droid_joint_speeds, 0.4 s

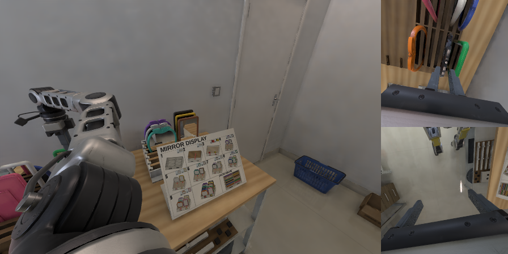R joints 127 37 -90 113 -54 98 -101, 323 -110 405, 0 0 -100, 0 100 0, 110. L joints 129 76 56 48 80 93 46, -73 755 262, 0 0 -100, 11 99 0, 22. Torso joints 477. Base. Head 55 25. Camera 93 75 563, 52 74 -42, 82 -57 0

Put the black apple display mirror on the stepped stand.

[0.00, 0.00, 0.00, 0.00, 0.00, 0.00, 0.00, 0.00, -0.07, 0.03, 0.49, 0.03, -0.26, -0.34, 0.02, 0.80, 0.000, 0.000, 0.000, 0.000, 0.00, 0.00]
